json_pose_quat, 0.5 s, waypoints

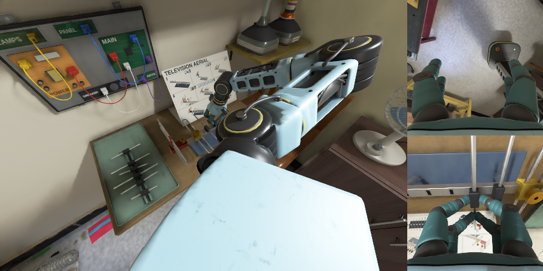R 242 -538 912, 21 -8 -97, 51 86 4, 9, tips 18 -13 129, 19 12 131, -19 4 131, -19 -5 131. L 304 439 1112, 0 0 -100, 0 -100 0, 112, tips 19 66 131, 19 -66 131, -19 -66 131, -19 66 131. Base. Head -66 52. Camera 81 -69 1416, 25 -56 -79, -91 -41 0
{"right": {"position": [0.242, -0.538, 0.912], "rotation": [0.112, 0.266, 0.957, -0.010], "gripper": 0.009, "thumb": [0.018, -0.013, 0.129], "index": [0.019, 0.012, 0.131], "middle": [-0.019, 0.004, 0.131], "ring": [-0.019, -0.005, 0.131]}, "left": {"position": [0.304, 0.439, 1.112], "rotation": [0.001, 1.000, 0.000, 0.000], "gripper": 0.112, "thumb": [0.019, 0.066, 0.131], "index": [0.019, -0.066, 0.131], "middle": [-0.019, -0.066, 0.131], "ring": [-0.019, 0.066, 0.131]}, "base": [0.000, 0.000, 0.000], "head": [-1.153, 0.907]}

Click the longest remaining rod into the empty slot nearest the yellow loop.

{"right": {"position": [0.242, -0.538, 0.896], "rotation": [0.112, 0.267, 0.957, -0.010], "gripper": 0.000, "thumb": [0.018, 0.013, 0.114], "index": [0.019, -0.030, 0.097], "middle": [-0.019, -0.037, 0.094], "ring": [-0.019, 0.036, 0.095]}}
